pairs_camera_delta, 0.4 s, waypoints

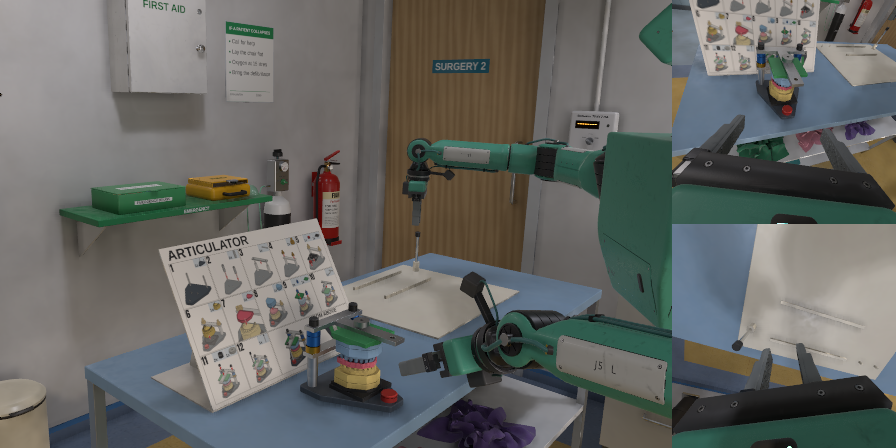R 240 -12 1795, -3 98 20, -21 19 -96, 34. L 156 209 914, -43 32 84, 88 -7 48, 107. Base. Camera 540, 3 -98 -21

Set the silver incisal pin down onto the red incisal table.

R: position x=+22 y=+0 z=+85 rotation rx=+0.7 ry=-9.6 rz=-2.2 | L: position x=+0 y=+0 z=+0 rotation rx=+0.1 ry=+0.0 rz=+0.0 | base forward=+0 left=+0 turn_left=+0.0
